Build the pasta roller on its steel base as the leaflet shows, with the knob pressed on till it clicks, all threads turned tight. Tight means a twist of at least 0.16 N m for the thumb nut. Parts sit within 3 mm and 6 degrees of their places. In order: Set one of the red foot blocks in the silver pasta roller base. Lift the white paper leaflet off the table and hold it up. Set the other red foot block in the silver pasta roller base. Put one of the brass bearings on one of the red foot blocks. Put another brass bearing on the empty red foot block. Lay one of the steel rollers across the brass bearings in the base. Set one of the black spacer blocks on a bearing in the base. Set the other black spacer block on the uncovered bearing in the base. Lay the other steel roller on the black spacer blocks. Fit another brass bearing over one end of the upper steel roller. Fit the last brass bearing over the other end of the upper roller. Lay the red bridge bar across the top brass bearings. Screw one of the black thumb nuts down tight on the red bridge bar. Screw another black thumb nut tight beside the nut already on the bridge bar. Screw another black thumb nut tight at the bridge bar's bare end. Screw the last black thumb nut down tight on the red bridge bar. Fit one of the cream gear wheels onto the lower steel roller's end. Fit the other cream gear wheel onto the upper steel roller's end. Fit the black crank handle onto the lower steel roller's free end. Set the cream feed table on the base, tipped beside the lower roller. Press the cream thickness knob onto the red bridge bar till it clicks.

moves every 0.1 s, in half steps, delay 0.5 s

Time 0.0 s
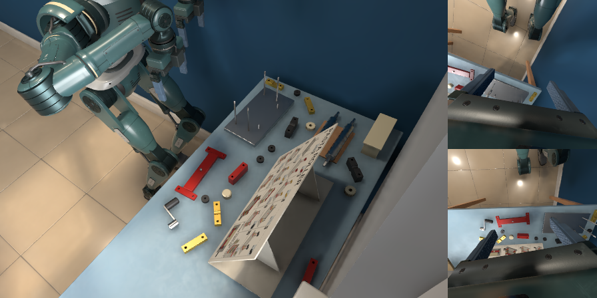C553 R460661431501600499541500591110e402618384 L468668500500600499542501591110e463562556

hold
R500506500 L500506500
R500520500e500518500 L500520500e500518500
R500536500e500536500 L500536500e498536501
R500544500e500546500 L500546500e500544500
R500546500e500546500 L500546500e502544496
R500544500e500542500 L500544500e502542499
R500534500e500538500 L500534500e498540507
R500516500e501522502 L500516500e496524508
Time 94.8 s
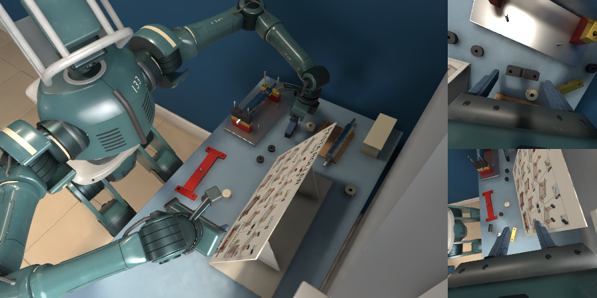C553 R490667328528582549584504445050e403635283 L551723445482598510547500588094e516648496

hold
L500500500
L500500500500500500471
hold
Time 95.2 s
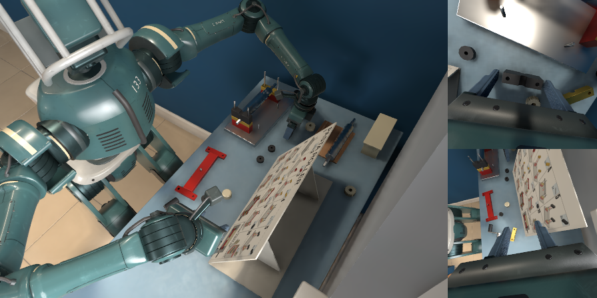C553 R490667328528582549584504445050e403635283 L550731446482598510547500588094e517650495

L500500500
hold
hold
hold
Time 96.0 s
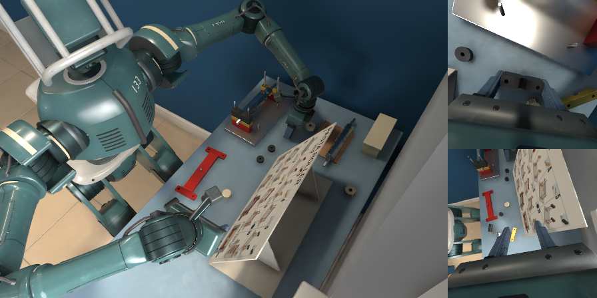C553 R490667328528582549584504445050e403635283 L550732446482598510547500588075e517650495

L493430520500472497500
L489418533500458494500
L487412539500448494500
L487414539500440497500
L488418538500438497500
L487424539499438499500
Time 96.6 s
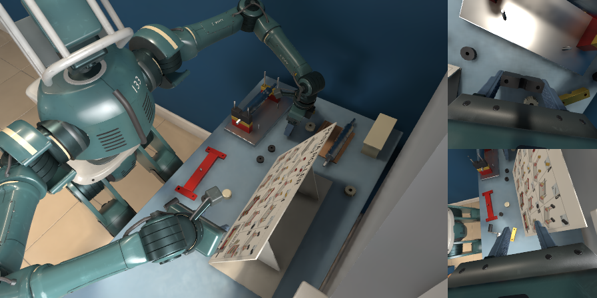C553 R490667328528582549584504445050e403635283 L549722448482598508537499593075e513649500

L484430545499438499500
L483436552499438501500
L480452565497440503500e445522532
L475472577497440503500
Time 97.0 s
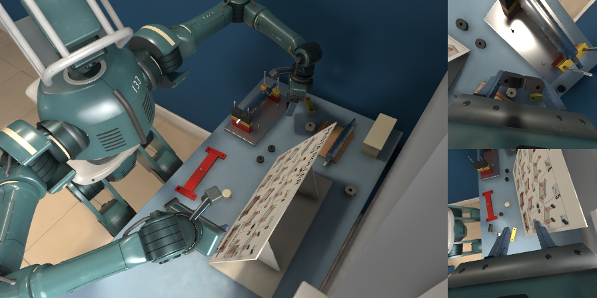C553 R490667328528582549584504445050e403635283 L547705456484599500500500600075e503648511

L472500582499444504500
L473524578498454506500
L482536556499470504500e447504520
L491534532500484503500
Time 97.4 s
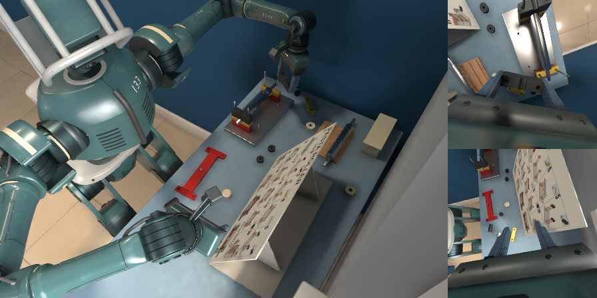C553 R490667328528582549584504445050e403635283 L543690467486599491454501589075e492651518

L495520512500494500500
hold
L500500500
hold
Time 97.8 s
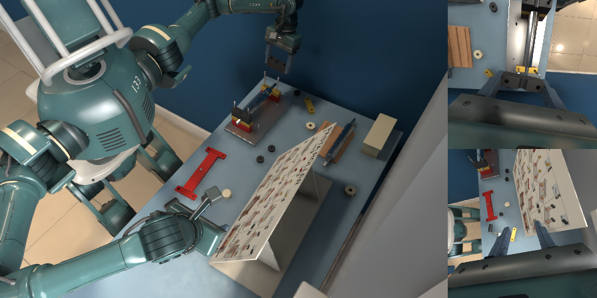C553 R490667328528582549584504445050e403636283 L537692484487598484424501565075e477655524

hold
L494502492504500501500
L488504484506500502500
L489506482504500501500
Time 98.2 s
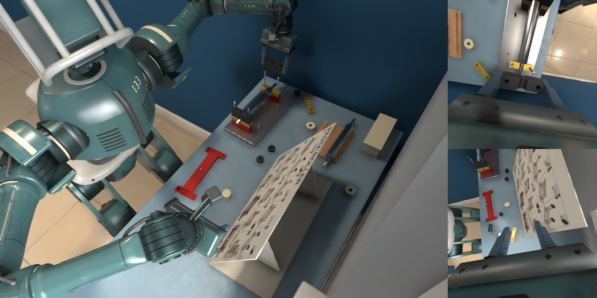C553 R490667328528582549584504445050e403635283 L536696486488598483421500561075e475655525

L494510489503500500500
L497512495
L499514499
L500512497
L501508496
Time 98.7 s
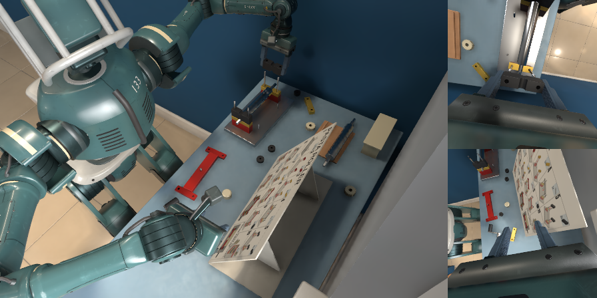C553 R490667328528582549584504445050e403635283 L535696484487598486421498561075e476654525

L500504497
hold
hold
hold
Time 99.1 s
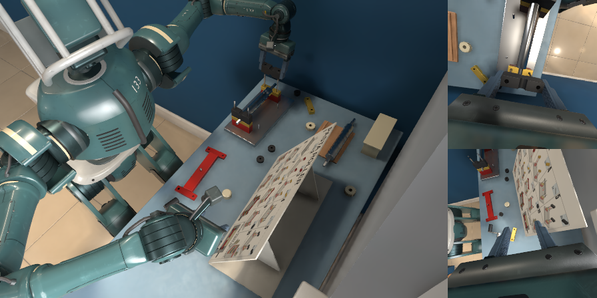C553 R490667328528582549584504445050e403635283 L534699483487598487421497561075e476654525

L500504497
L500510497
L500514497
L500518497
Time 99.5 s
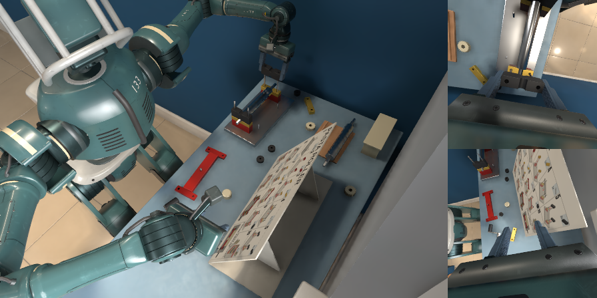C553 R490667328528582549584504445050e403635283 L534700483487598487421497561075e476654525

L500526500494500500500
L501534501489500501500
L500544503e490510502
L499548501
L499540499
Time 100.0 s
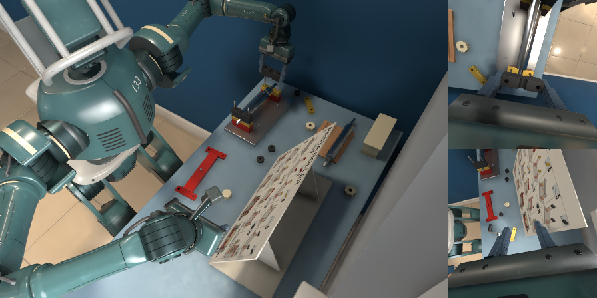C553 R490667328528582549584504445050e403635283 L534703483487598487421497561075e475654525

L499528499
L500514500
hold
hold
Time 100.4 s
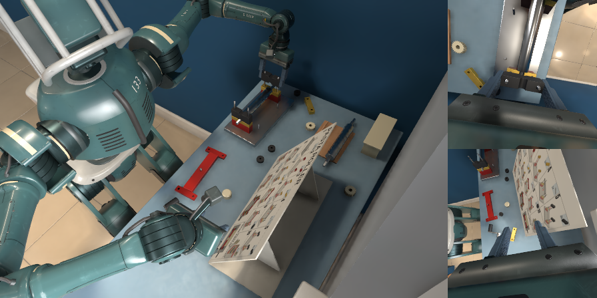C553 R490667328528582549584504445050e403635283 L534712483487598482421500561075e474655525

L500504500499500499511
hold
hold
hold
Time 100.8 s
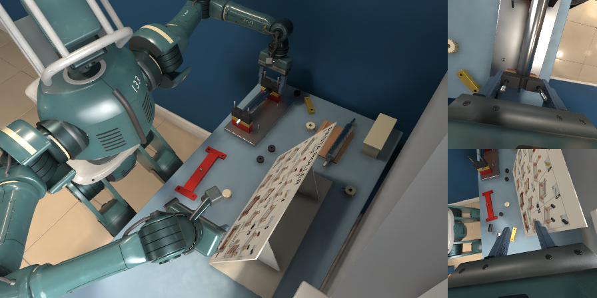C553 R490667328528582549584504445050e403635283 L534715483487598483421500561075e475655525

L500494500
L503474503
L506448508500500500490
L508424509503500500500e504504498
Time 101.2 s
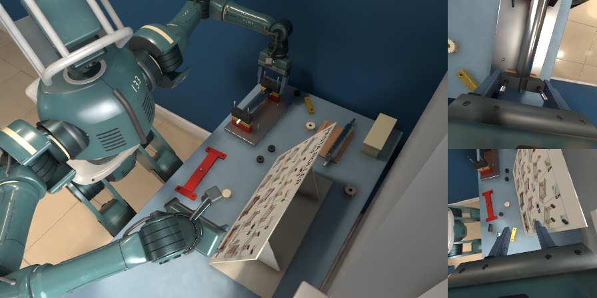C553 R490667328528582549584504445050e403635283 L534716483487598482421501561086e474655525

L510410504504500498484
L528424477505500497500
L548452452505500497490
L563488433505498497500
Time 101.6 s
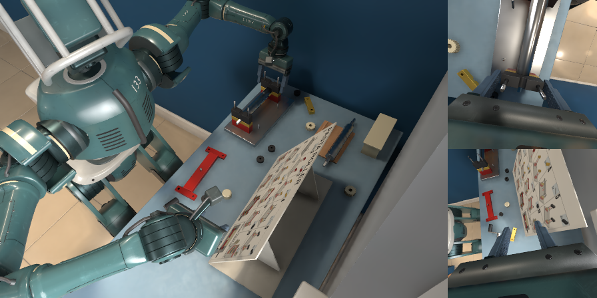C553 R490667328528582549584504445050e403635283 L535710484487598482421501561083e474654526

L568512427507498495490
L569524425507498495500
L571528424507498495500
L569532425507500493500
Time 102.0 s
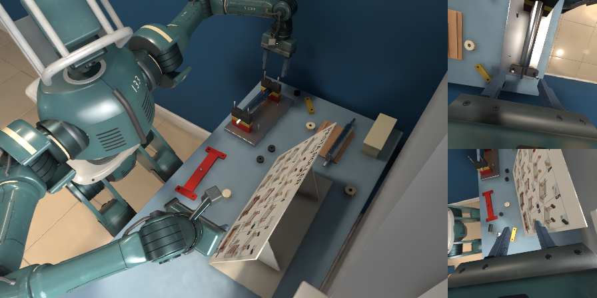C553 R490667328528582549584504445050e403635283 L541694479489598486421500561058e482653523

L571532426507500493500
L571530426505498494500
L569530425507498495500e566490417
L569530425508498494500e563494411
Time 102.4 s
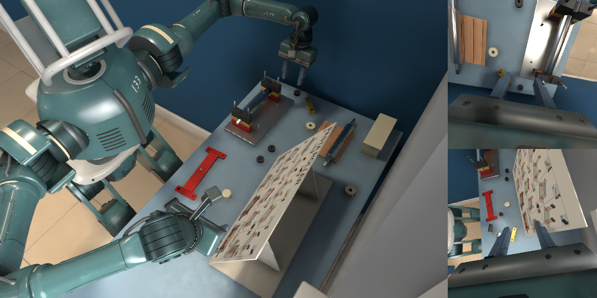C553 R490667328528583549584504445050e403635283 L556698463492599491420499560048e500648512

L571528426507500493500e557500406
L568534429505500494500e547502402
L563536433e540512404
L544536453501500496500e524518431
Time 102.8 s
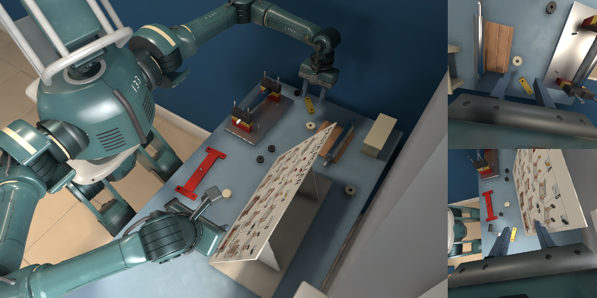C553 R490667328528583549584504445050e403635283 L569704448495600495419499559048e516646496

L523538477
L511524494
hold
hold
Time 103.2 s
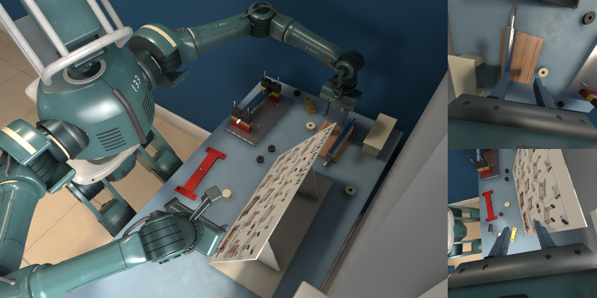C553 R490667328528583549584504445050e403635283 L584711432499600500419499559048e527647475

hold
hold
L499516499500498500500
L496532496
